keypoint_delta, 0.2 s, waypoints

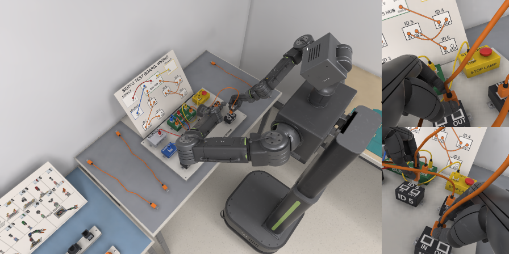R 202 1176 886, -31 89 -33, -75 -2 66, 2, tips 13 30 105, 13 50 105, 5 38 53, -9 35 47, -18 35 43. L 66 1182 874, 25 89 37, 80 3 -60, 2, tips 13 -29 104, 13 -50 105, 6 -38 53, -9 -35 47, -18 -35 42. Base. Camera 2067, -1 84 55, 100 2 0

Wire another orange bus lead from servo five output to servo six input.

R500503500496500504503500498t501514495i502486495m500500500r500500500l500500500 L501506500496500503503501498t501487496i502512496m500500500r500500500l500500500 B500500500
